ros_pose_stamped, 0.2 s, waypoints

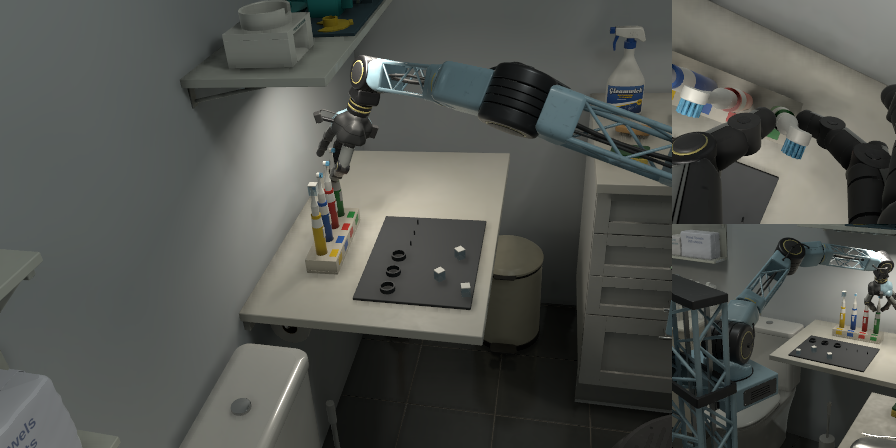R 1020 68 1002, 37 22 -90, 64 -76 7, 17, tips 0 -20 175, 30 95 176, 0 21 178, -30 97 176. Base. Camera 35 1268 1800, 55 -65 -52, -81 -58 -12
pose: {position: {x: 1.0205, y: 0.0685, z: 1.0024}, orientation: {x: -0.913, y: -0.341, z: -0.219, w: 0.041}}
gripper: {position: 0.0172}
thumb: {thumb_x: 0.0000, thumb_y: -0.0197, thumb_z: 0.1746}
index: {index_x: 0.0303, index_y: 0.0947, index_z: 0.1762}
middle: {middle_x: 0.0000, middle_y: 0.0208, middle_z: 0.1778}
ring: {ring_x: -0.0303, ring_y: 0.0973, ring_z: 0.1758}
base: {forward: 0.0000, left: 0.0000, turn_left: 0.000}

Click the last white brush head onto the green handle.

pose: {position: {x: 1.0205, y: 0.0684, z: 1.0023}, orientation: {x: -0.913, y: -0.341, z: -0.219, w: 0.041}}
gripper: {position: 0.0211}
thumb: {thumb_x: 0.0000, thumb_y: -0.0218, thumb_z: 0.1746}
index: {index_x: 0.0303, index_y: 0.0987, index_z: 0.1742}
middle: {middle_x: 0.0000, middle_y: 0.0218, middle_z: 0.1778}
ring: {ring_x: -0.0303, ring_y: 0.1003, ring_z: 0.1738}
base: {forward: -0.0001, left: 0.0000, turn_left: 0.000}
